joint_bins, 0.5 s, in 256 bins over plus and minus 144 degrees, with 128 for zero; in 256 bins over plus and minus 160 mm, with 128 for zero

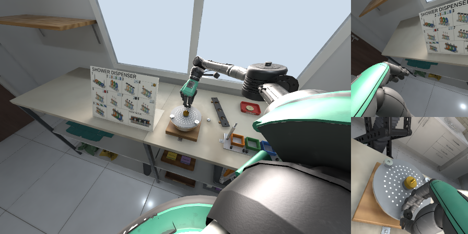R joints 79 53 -89 50 122 -96 -118, 478 -393 112, 0 -1 -100, -41 91 -1, 13, tips 15 30 124, 24 56 126, 6 60 125, -10 43 56, -22 42 51. L joints 91 66 -54 132 80 -100 60, 380 197 391, 0 0 -100, -100 0 0, 96, tips 15 12 123, 21 -106 124, 4 -106 125, -13 -107 122, -28 -104 102. Torso joints 355. Base. Head -32 45. Camera 82 -43 554, 58 -37 -72, -53 -85 2

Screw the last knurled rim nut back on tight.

125 137 131 140 131 142 147 0 128 130 126 128 127 127 128 126 127 128 128 128 128 128 128 128 128 128 128 128 128 128 255 128 128 128 128 128 128 128 128 128 128 128 128 128 128 128 128 128 128 128 128 128
